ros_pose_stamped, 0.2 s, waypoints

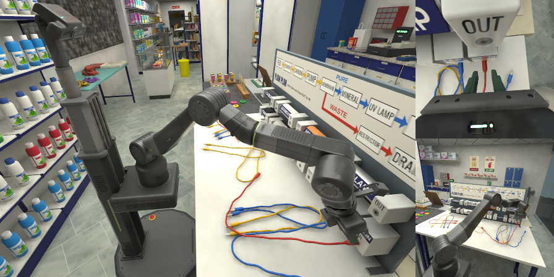R 683 -472 123, 43 -1 -90, -1 -100 0, 30. Base. Camera 305 -789 635, 4 86 -51, 100 -7 -5
pose: {position: {x: 0.6828, y: -0.4721, z: 0.1227}, orientation: {x: 0.976, y: -0.004, z: 0.220, w: 0.003}}
gripper: {position: 0.0301}
base: {forward: 0.0000, left: 0.0000, turn_left: 0.000}

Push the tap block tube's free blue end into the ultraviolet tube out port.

pose: {position: {x: 0.6711, y: -0.4916, z: 0.1235}, orientation: {x: 0.976, y: -0.051, z: 0.210, w: 0.013}}
gripper: {position: 0.0341}
base: {forward: -0.0001, left: 0.0002, turn_left: 0.000}
